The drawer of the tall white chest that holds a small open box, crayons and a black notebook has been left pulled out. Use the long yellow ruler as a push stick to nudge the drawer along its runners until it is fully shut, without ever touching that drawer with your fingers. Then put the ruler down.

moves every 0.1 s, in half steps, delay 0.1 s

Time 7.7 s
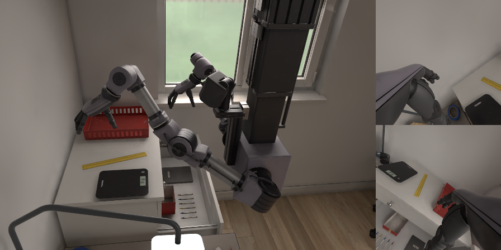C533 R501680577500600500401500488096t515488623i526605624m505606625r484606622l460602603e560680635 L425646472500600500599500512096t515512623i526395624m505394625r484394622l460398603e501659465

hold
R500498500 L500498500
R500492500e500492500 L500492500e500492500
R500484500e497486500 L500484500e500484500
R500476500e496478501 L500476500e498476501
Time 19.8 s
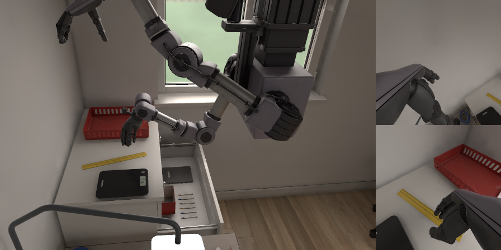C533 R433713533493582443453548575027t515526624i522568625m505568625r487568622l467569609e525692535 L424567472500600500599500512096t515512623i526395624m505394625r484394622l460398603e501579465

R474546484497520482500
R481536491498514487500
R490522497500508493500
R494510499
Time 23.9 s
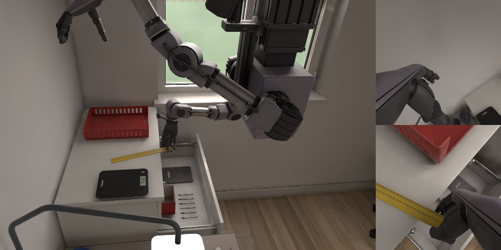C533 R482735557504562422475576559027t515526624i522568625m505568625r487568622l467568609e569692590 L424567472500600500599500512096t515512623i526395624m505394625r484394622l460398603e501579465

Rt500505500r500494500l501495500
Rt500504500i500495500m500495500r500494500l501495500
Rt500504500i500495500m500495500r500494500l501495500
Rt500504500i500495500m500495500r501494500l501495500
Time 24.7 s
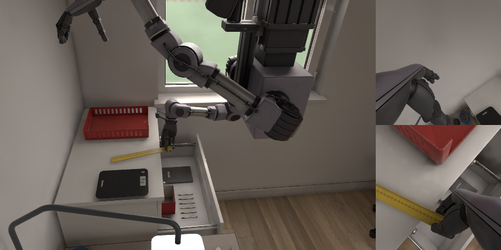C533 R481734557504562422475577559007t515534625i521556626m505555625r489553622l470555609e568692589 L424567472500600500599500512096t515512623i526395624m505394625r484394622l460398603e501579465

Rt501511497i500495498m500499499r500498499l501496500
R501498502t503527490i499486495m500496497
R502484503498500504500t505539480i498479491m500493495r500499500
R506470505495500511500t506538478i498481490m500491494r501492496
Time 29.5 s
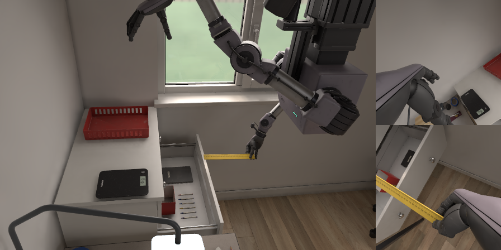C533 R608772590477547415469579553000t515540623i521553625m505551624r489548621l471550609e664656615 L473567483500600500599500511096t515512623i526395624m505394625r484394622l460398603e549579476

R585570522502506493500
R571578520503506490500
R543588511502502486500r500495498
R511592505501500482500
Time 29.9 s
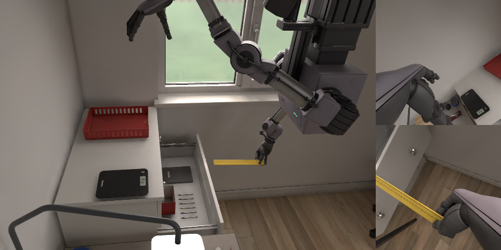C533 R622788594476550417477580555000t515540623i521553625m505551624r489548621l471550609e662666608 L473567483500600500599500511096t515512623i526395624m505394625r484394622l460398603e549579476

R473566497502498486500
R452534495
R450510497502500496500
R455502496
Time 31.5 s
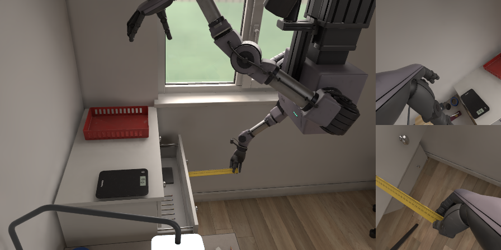C533 R578798588480552417483582555000t514540623i521553625m505551624r489548621l471550609e640688597 L473567483500600500599500511096t515512623i526395624m505394625r484394622l460398603e549579476

R424496491
R441496494
R465498496
hold
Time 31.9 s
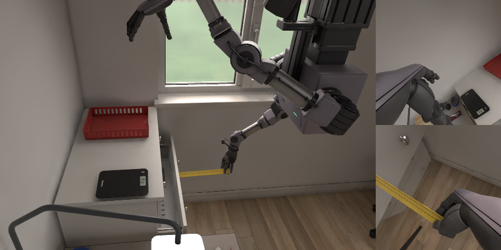C533 R567797587480552417483582555000t514540623i521553625m505551624r489548621l471550609e634691595 L473567483500600500599500511096t515512623i526395624m505394625r484394622l460398603e549579476

hold
hold
R468498496
R444498494
R419496490
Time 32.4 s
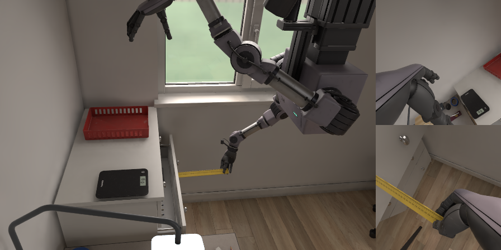C533 R566798587481552417484582555000t514540623i521553625m505551624r489548621l471550609e632692594 L473567483500600500599500511096t515512623i526395624m505394625r484394622l460398603e549579476

R407494488
R413494489
R421496491
R430498492
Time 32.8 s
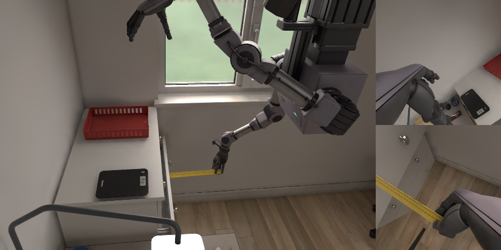C533 R551797585480552417483582555000t514540623i521553625m505551624r489548621l471550609e621696591 L473567483500600500599500511096t515512623i526395624m505394625r484394622l460398603e549579476

R435496493t506535481m500493497r500495497
R446496494
R458496496
R468498496
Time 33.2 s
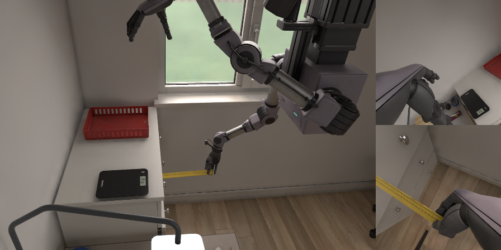C533 R541797584480552417483582555000t515540623i521553625m505551624r489548621l471550609e613697589 L473567483500600500599500511096t515512623i526395624m505394625r484394622l460398603e549579476

R472498496
R475498496
R476496498
R474494499
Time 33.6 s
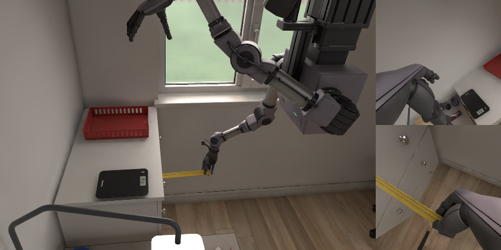C533 R538798583480552417483582555000t514540623i521553625m505551624r489548621l471550609e610697588 L473567483500600500599500511096t515512623i526395624m505394625r484394622l460398603e549579476

R476494498
hold
hold
R501488502
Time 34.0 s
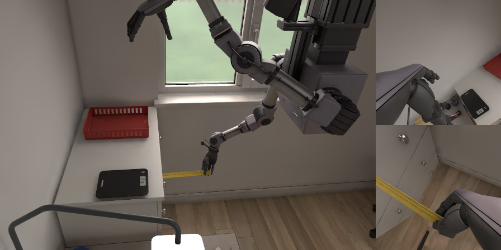C533 R538798583481552417484582555000t514540623i521552625m505551624r489548621l471550609e609697588 L473567483500600500599500511096t515512623i526395624m505394625r484394622l460398603e549579476

R529480506500498503500
R561468510i498476487r500496498
R581456510499496498500
R561430502498494504500
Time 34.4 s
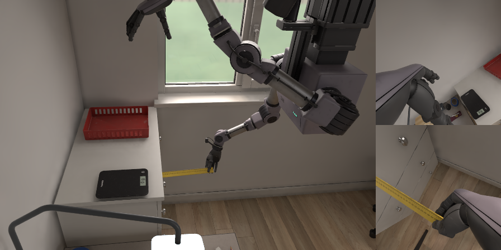C533 R548792585481552417483582555000t515540623i521553625m505551624r489548621l471550609e624694594 L473567483500600500599500511096t515512623i526395624m505394625r484394622l460398603e549579476

R526406496497492510500
R510392490495492511500
R505392486495490511500
R502392486497490512500
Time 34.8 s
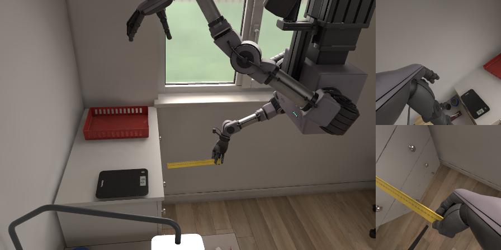C533 R552771583483550415474581553000t515540623i521553625m505551624r489548621l471550609e638684606 L473567483500600500599500511096t515512623i526395624m505394625r484394622l460398603e549579476

R502392486497490512500
R501390487494490512500
R497390485494490512500
R485396479498492511500
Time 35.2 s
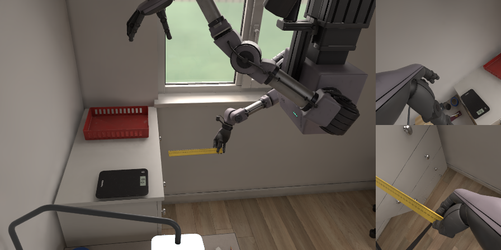C533 R552748580485547413464579549000t515540623i521553625m505551624r489548621l471550609e642668622 L473567483500600500599500511096t515512623i526395624m505394625r484394622l460398603e549579476

R468402474503492510500
R442420468507494510500
R419440467510494507500
R406464462515498504500
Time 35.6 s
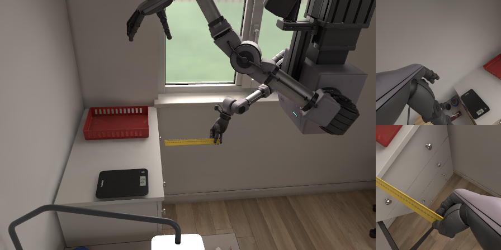C533 R542732575486551415457574552000t515540623i521553625m505551624r489548621l471550609e636665627 L473567483500600500599500511096t515512623i526395624m505394625r484394622l460398603e549579476

R399480463517498503500
R397488461518500501500
R393490462518500501500
R396490462518500501500
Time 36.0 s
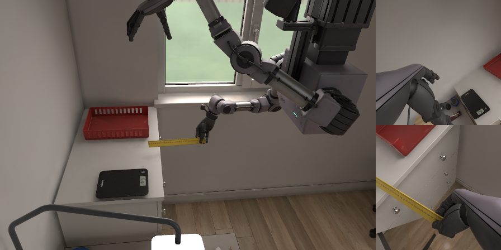C533 R521729567486561422456567560000t515540623i521553625m505551624r489548621l471550609e621692599 L473567483500600500599500511096t515512623i526395624m505394625r484394622l460398603e549579476

R396490462521500502500
R397488461524500502500
R399488460524500502500
R397488461527498503500
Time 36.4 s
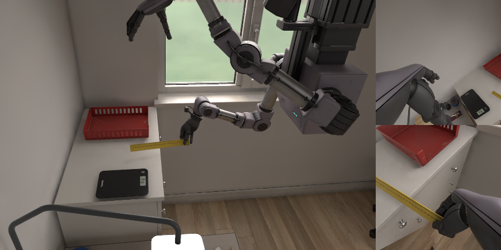C533 R499726560485572432455556569000t515540623i521553625m505551624r489548621l471550609e597700571 L473567483500600500599500511096t515512623i526395624m505394625r484394622l460398603e549579476

R399488463529498506500
R399486463532498506500
R399486463532498506500
R397486461532498506500
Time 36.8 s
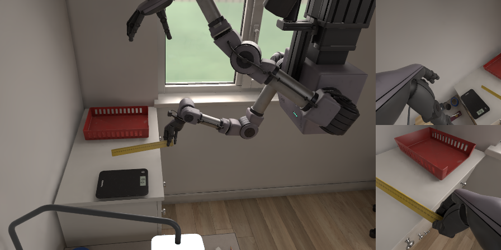C533 R478723553484584448452540578000t515540623i521553625m505551624r489548621l471550609e577695552 L473567483500600500599500511096t515512623i526395624m505394625r484394622l460398603e549579476

R399490463532500506500
R412504468526500506500
R428520476521498505500
R455534489
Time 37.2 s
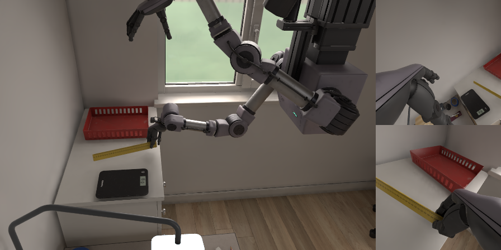C533 R459724546482592464450523584000t515540623i521552625m505551624r489548621l471550609e562685542 L473567483500600500599500511096t515512623i526395624m505394625r484394622l460398603e549579476

R476540498504500502500
R490536503i498476486m500493496r500497499
R498526501
R501514502
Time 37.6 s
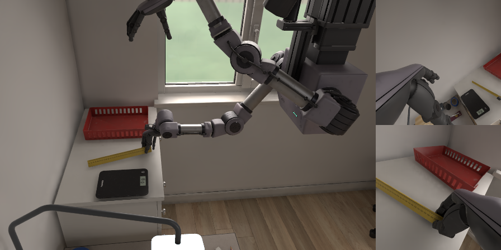C533 R456730546482592466450522584000t515540623i521552625m505551624r489549621l471550609e560683542 L473567483500600500599500511096t515512623i526395624m505394625r484394622l460398603e549579476

hold
hold
hold
R501502502t502519492i499487494m500496498r500498499
R501500504t500501500i500499500m500499500r500499500
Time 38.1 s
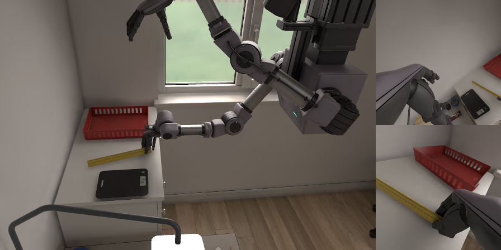C533 R456730546481592466450521584000t515539624i521552625m505551624r489548621l471550609e560683543 L473567483500600500599500511096t515512623i526395624m505394625r484394622l460398603e549579476

R499498506t500499500i500501500m500501500r500501500l500501500
R498496507
R498494507t500501499i500501499m500501499r500502500l500502500
R499494506t500500499i500501500m500502500l500502500
